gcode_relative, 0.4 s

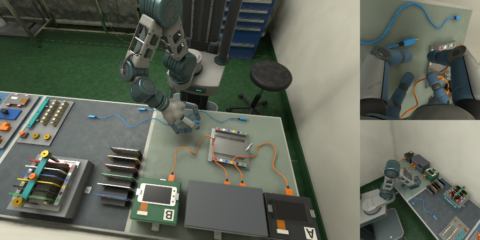R 436 138 53, -16 69 -70, 58 64 50, 44, tips 0 -32 157, 31 0 157, 0 31 158, -31 0 157. Base. Camera 822 217 689, -51 -18 -84, -34 94 0

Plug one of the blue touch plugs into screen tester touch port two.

G91 G1 X-28.6 Y3.6 Z-8.6 A-0.4 B-0.4 C1.2 S43.8
